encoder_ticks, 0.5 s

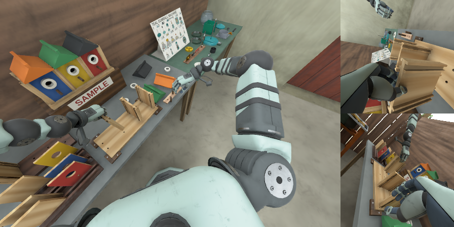R joints 112 33 1 64 -70 -51 -61, 523 -229 957, 1 34 -94, 3 94 34, 24, tips 13 21 104, 18 58 106, 3 58 105, -10 58 102. L joints 146 38 14 127 2 15 -90, 495 190 972, 42 16 -90, -52 85 -9, 4, tips 15 -34 105, 18 -52 106, 3 -50 104, -9 -32 49. Torso joints 726. Base. Camera 117 -24 1446, 49 -19 -85, -35 -94 0
3324,2418,2064,2781,1251,1470,1359,24,13,21,104,18,58,106,3,58,105,-10,58,102,3704,2485,2203,3495,2068,2216,1024,4,15,-34,105,18,-52,106,3,-50,104,-9,-32,49,726,0,0,2048

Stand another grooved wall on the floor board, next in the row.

3324,2419,2064,2781,1251,1470,1359,24,13,20,105,18,58,105,3,57,105,-10,58,102,3645,2410,2256,3463,2096,2191,1045,0,16,-57,94,17,-40,102,3,-40,99,-9,-31,50,726,0,0,2048
